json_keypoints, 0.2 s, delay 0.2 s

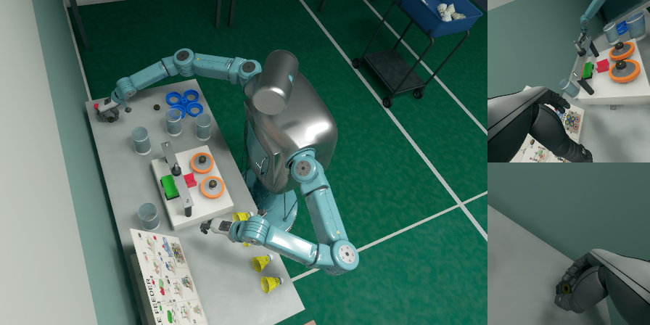R 680 -478 18, 0 0 -100, 97 -26 0, 25, tips 15 25 125, 21 65 125, 4 65 125. L 443 297 222, 0 0 -100, -71 70 0, 85, tips 15 3 125, 21 -97 126, 4 -96 125. Base. Camera 657 614 1330, -31 -42 -85, -91 40 13
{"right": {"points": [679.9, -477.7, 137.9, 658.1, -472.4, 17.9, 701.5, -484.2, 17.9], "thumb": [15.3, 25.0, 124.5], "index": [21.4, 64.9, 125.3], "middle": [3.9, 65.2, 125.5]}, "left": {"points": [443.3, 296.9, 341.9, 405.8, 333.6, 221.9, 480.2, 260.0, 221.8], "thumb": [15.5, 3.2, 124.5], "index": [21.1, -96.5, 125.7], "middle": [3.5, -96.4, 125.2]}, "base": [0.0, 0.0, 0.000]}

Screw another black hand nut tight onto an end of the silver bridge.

{"right": {"points": [676.2, -471.5, 167.6, 663.0, -468.0, 47.6, 690.3, -475.0, 47.7], "thumb": [16.2, 38.3, 120.6], "index": [20.9, 56.8, 123.0], "middle": [4.3, 60.2, 123.4]}, "left": {"thumb": [15.6, 3.1, 124.6], "index": [21.0, -96.7, 125.7], "middle": [3.6, -96.6, 125.2]}, "base": [0.1, -0.1, 0.000]}
